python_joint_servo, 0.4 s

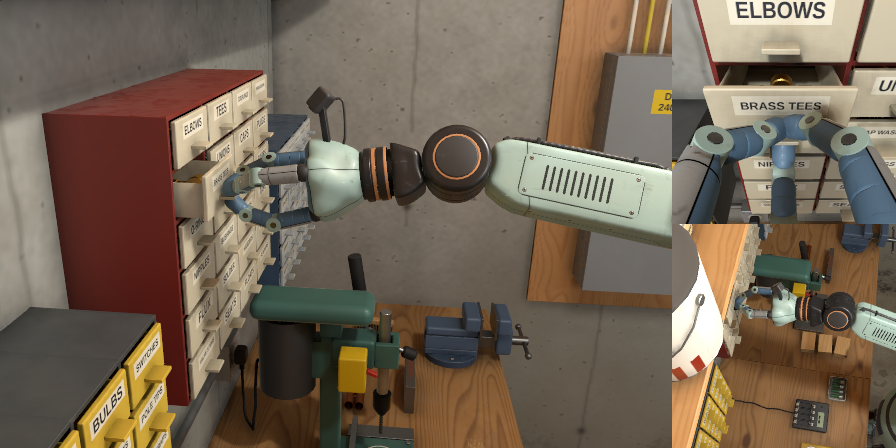R joints 10 -4 81 29 19 91, 615 -60 1574, 99 -1 -16, -8 -87 -49, 0, tips 0 -5 145, 6 3 146, -10 5 145. Torso joints 307. Camera 429 626 1782, 9 -94 -33, -99 -10 1
arm.servo_j([0.169, -0.068, 1.407, 0.509, 0.336, 1.593])
arm.gripper.move(0.000)
arm.move_thumb(0.000, -0.005, 0.145)
arm.move_index(0.006, 0.003, 0.146)
arm.move_middle(-0.010, 0.005, 0.145)
torso.move(0.307)

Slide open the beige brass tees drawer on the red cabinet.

arm.servo_j([0.197, -0.190, 1.537, 0.587, 0.350, 1.519])
arm.gripper.move(0.035)
arm.move_thumb(0.000, 0.020, 0.126)
arm.move_index(-0.027, -0.016, 0.113)
arm.move_middle(0.023, -0.013, 0.116)
